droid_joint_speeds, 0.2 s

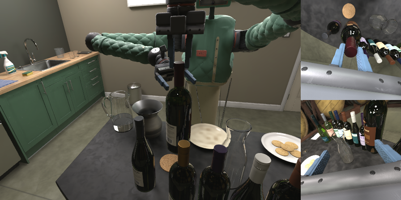R joints 102 60 -102 130 28 -32 -109, 748 -117 331, 74 61 -30, 63 -77 0, 110. L joints 110 7 -92 60 106 -100 -128, 915 -102 456, 1 0 -100, 3 100 0, 29. Torso joints 734. Camera 1361 -49 577, -85 -27 -45, -27 96 -5

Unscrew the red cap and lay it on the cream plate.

[0.00, 0.00, 0.00, -0.01, 0.00, 0.00, 0.00, 0.00, 0.11, 0.32, 0.05, 0.64, 0.13, -0.01, 0.29, 0.82, -0.001]
